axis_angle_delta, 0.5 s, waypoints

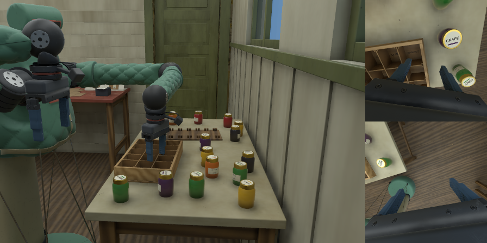R 485 -626 313, 0 0 -100, 0 -100 0, 110. L 656 -263 119, 0 1 -100, -35 -94 -1, 70. Base. Camera 893 -1303 526, -13 96 -26, 99 14 0

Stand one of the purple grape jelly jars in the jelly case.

right position: 0.0 0.0 0.0; rotation: -0.39 -0.92 0.05 0.1
left position: 4.7 -7.0 0.0; rotation: -0.01 -0.01 -1.00 18.4
